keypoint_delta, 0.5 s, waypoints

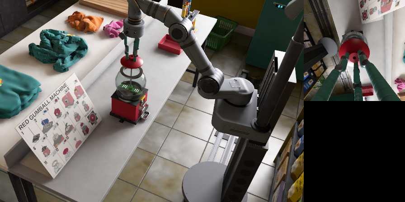R -22 973 1370, -1 100 -1, -99 -1 -11, 33. Base. Camera 1362, 5 68 73, 100 -8 0

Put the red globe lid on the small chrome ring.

R501511500489499499510500502 B500500500
